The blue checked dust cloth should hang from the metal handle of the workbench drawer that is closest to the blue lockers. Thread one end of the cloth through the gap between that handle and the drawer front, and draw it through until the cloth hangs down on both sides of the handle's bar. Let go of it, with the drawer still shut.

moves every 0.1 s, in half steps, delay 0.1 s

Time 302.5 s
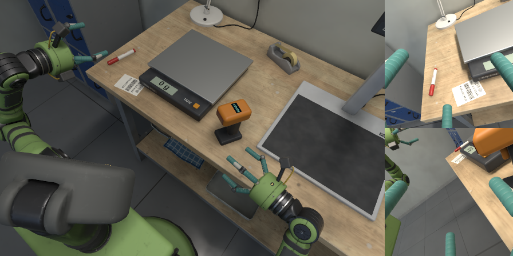C558 R533649318433507574574504567102e551698234 L433618394557529577581492442102e365662353

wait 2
L500496502502500498500
L500490508506500494500
L500480512510498490500
L498472518516498486500e498516490
L495464522520496481500e496516486
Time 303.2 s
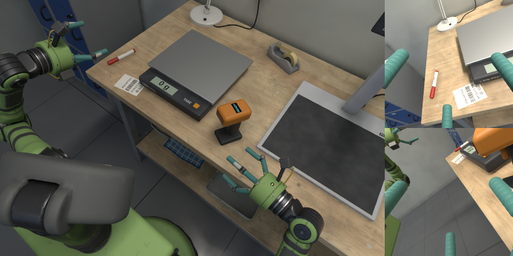C558 R533649318433507574574504567102e551698234 L433616395558524578581491442102e365663352

L491456526525494477500e496522482
L485446528531492475500e498528482
L477438527537492475500e497532478
L467434525541490475500e497536474
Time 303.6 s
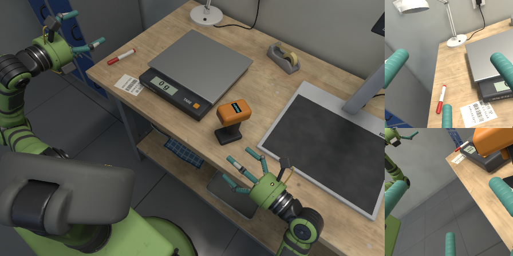C558 R533649318433507574574504567102e551698234 L431608399557505582582489443102e365667349

L458430519547488475500e497538468
L448428513551484477500e495540464
L442430504557482478500e493540456
L438438498558480482500e493540452
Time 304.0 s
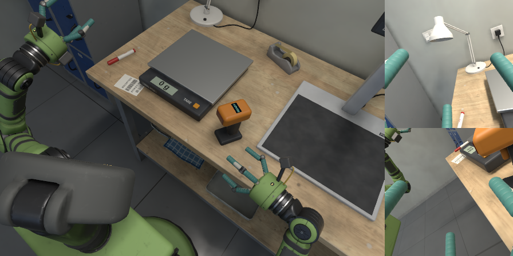C558 R533649318433507574574504567102e551698234 L424596403550475583584493447102e364673344

L438452494558480484500e491540446
L446474493554482489500e490536440
L462500495546486493500e488534438
L484524496538494501500e488528436
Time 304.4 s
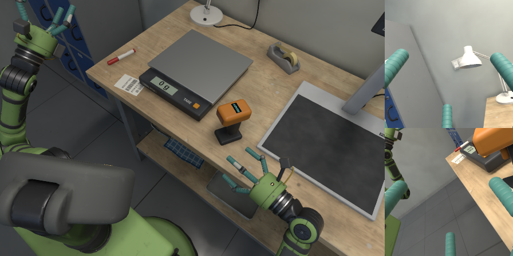C558 R533649318433507574574504567102e551698234 L414589402537442573590502456102e362679334

L508548496530502509500e490524438
L528570493525510519500e488518436
L544592489519514530500e488514434
L558614486511520540500
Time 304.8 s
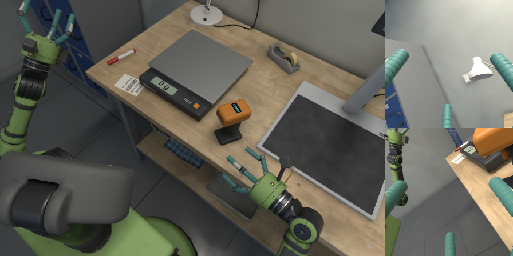C558 R533649318433507574574504567102e551698234 L415597401542435563589514456102e360682324

L568636482501524546500e486502432
L569656478493528552500e486496432
L565672474485530554500e486494434
L557688468476530559500e486488436
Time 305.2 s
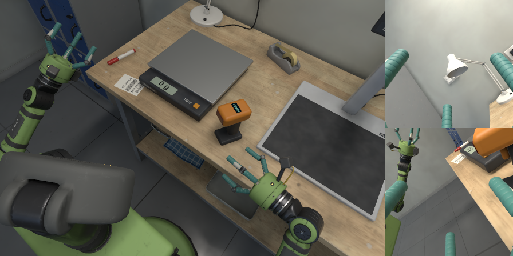C558 R533649318433507574574504567102e551698234 L426620398565448555575536445102e358683312

L547696465470530559500e486486438
L533698457464528557500e488482442
L519696451461524555500e489480448
L505686448459522553500e489480452
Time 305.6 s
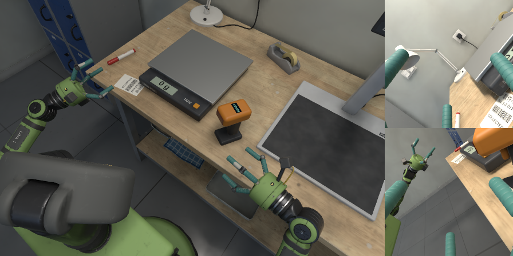C558 R533649318433507574574504567102e551698234 L434652392586482548551545427102e357681302

L494672444459518549500e491480458
L485652444461516545500e493480464
L481632447463512539500e493482468
L479608453469508533500e495484476
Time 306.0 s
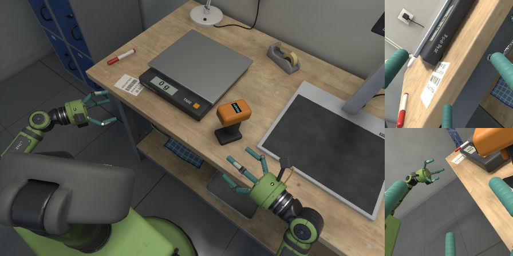C558 R533649318433507574574504567102e551698234 L433681383590517539531538413102e356679295

L479586461475506527500e495486480
L483562470480504519500e496490486
L490538482488504512500
L494518492494502506500
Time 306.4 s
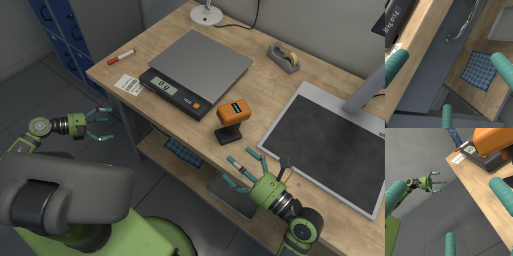C558 R533649318433507574574504567102e551698234 L429695376588536532523529407102e355677292

hold
hold
hold
R468532517498504508482 L502506502498502502500e502506508
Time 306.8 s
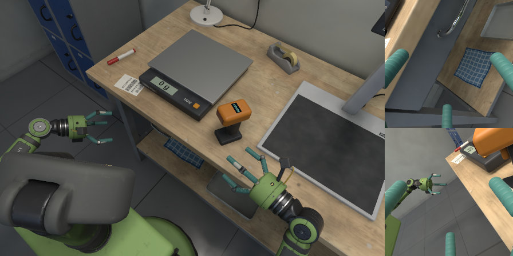C558 R533649318433507574574504567102e551698234 L429696376587537531522528406102e355677292

R439562536494508514463 L504512506496506504500e502510518
R411588548493512520500 L504518510494508504500e505514526
R405592553493514522460 L504518510494508504500e505516528
R405594551493514522500 L504520510494508506500e507516528
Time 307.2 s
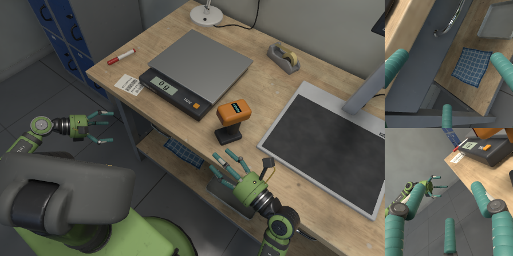C558 R521661325437503578577514562052e539706232 L429699377588540527518526405102e355679296

R409592548493514522485 L504518508494508506500e505514528
R413588546493518520500 L504518510494508506500e503508530
R417584546493524520500 L504520510494508506500
R423578544494530518500 L504520510494508506500
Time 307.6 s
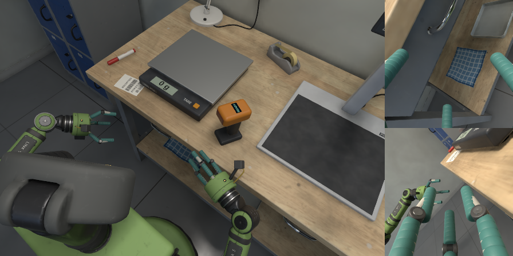C558 R506676334445499583580526554037e518713229 L430702378587543522512523404102e356680300

R431574542494536516500 L504520510494508506500
R437570538494540514500 L502518510494508506500
R443562534494540514500 L502518508494508506500
R461542523496528510500e417488480 L502512506
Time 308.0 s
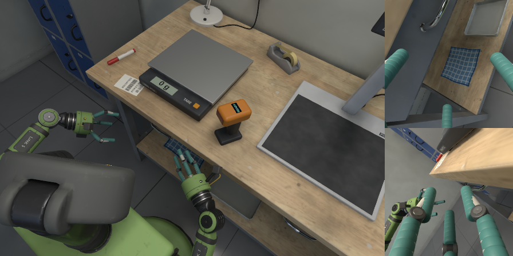C558 R494689341467497594587536532037e494713225 L431705380587548515506520402102e355679306

Re490496482
R496508504e546504485
Re566504486
R490512504498508502500e528500487 L502504502500502502497
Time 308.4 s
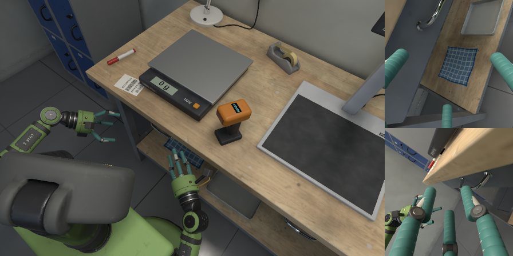C558 R492691342470497595588538529037e496713222 L431706380586548515506520402102e355679307

R470532517496520508500 L502510506498504502500
R453550527496532512500 L502516508496506504500
R443560534494540514500 L502518510494508504500
R447556531494538512500 L502518510494508506500
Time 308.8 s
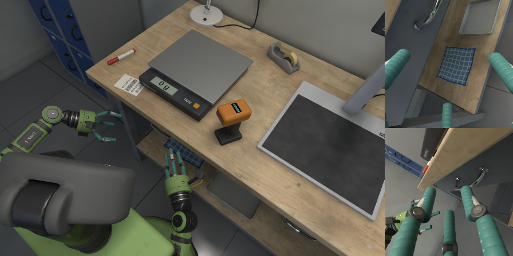C558 R486698346485497599589543514037e484710221 L432708381586550511502518402099e355679311

R463540521496526508500 L504520510494508506500
L504516508496506506500
hold
L502502502498502502500
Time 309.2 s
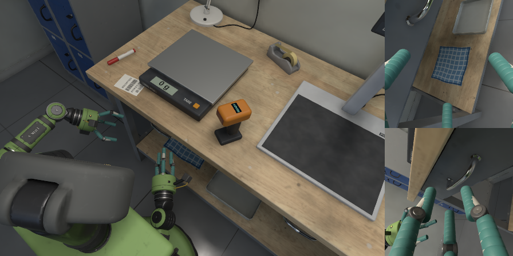C558 R482703349497498600589546503037e473707222 L432711383585553506498515401099e355678315

hold
L498500500
hold
hold
R500502500 L500504500
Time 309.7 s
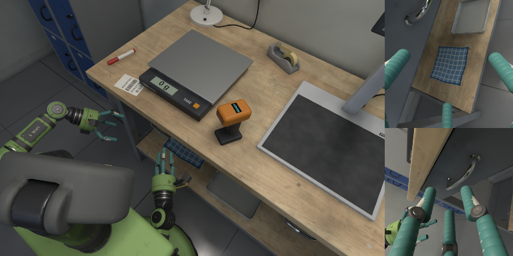C558 R482703349497499600588546504037e473707222 L432711383585553506498515401099e355678316

R500508500e498508500 L500510500e500508500
R500518500e498518500 L500518500e500516500
R500526500e498528500 L500526500e498526500
R500534500e498534500 L500532500e498534500
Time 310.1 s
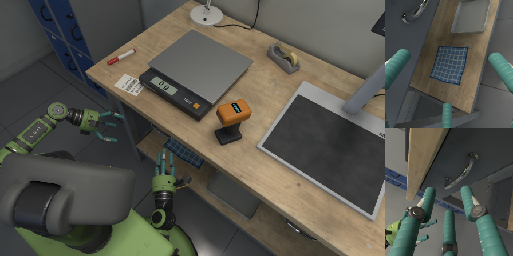C558 R482705349497499600588546504037e473709222 L432713383585553506498515401099e355680316

R500542500e498542500 L500540500e500542500
R500550500e500548500 L500548500e500550498
R500558500e504554498 L500558500e502554498
R500564500e512558498 L500564500e502556498
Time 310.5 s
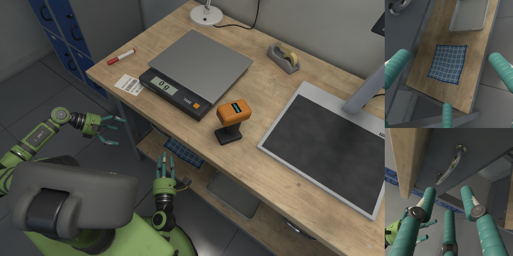C558 R482713348497499600588546503037e474717222 L432721383585553506498515401099e355688316

R500562500e510556498 L500564500e502556500
R500556500e504554500 L500556500e500554500
R500554500e500554500 L500554500e500554500
R500552500e498554500 L500552500e500554500
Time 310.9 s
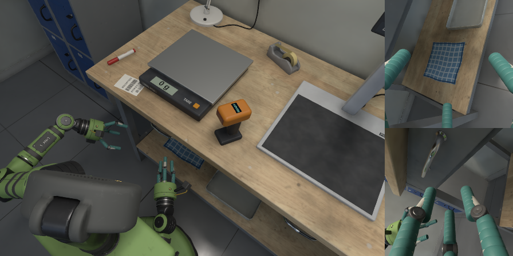C558 R482723348497499600589546504037e475726222 L432731383585553506498515401099e355697316

R500552500e498554500 L500554500e500554500
R500552500e500554500 L500554500e500554500
R500554500e500554500 L500556500e500554500
R500554500e498554500 L500554500e500554500
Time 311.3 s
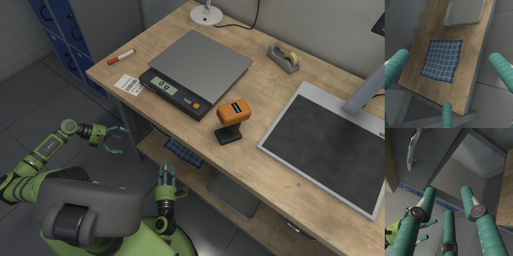C558 R482732348497499600588546504037e475735222 L432740383585553506498515401099e355706316

R500556500e498554500 L500554500e500554500
R500554500e498554500 L500552500e500554500
R500556500e500554500 L500554500e500554500
R500554500e500554500 L500554500e500554500
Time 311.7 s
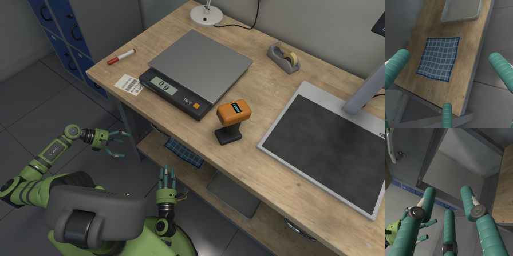C558 R482742348497499600588546504037e475744222 L432750383585553506498515401099e355715316

R500552500e498554500 L500552500e500552500
R500554500e500554500 L500554500e500554500
R500554500e500554500 L500554500e500554500
R500554500e500554500 L500554500e500554500
